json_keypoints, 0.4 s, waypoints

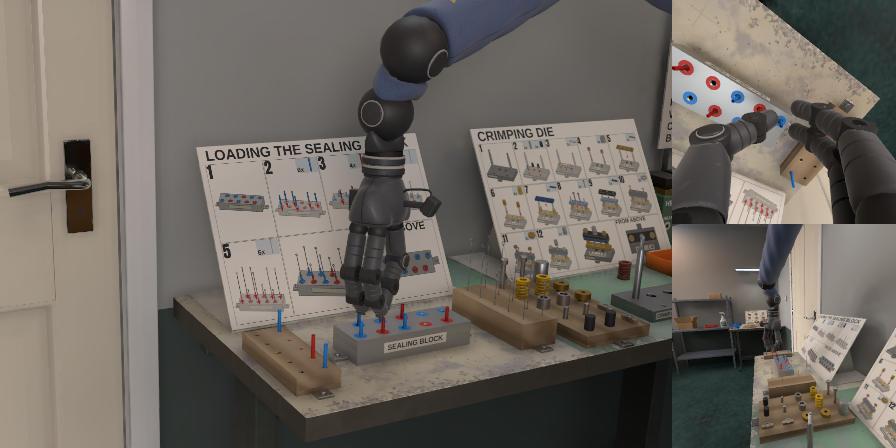R 743 26 100, -4 7 -100, 3 100 7, 13, tips 0 -19 177, 15 17 178, -15 16 178. Base. Camera 166 1181 559, 47 -84 -26, -87 -50 3
{"arm": {"points": [747.8, 16.9, 219.9, 742.7, 9.3, 99.2, 743.6, 42.0, 101.5], "thumb": [0.0, -18.6, 176.8], "index": [15.2, 17.0, 177.8], "middle": [-15.2, 16.5, 178.1]}, "base": [0.0, 0.0, 0.000]}

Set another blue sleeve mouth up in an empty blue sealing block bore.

{"arm": {"points": [774.9, 100.1, 208.6, 771.4, 93.3, 87.7, 772.3, 126.0, 90.3], "thumb": [0.0, -18.5, 176.9], "index": [15.2, 17.1, 177.7], "middle": [-15.2, 16.5, 178.2]}}
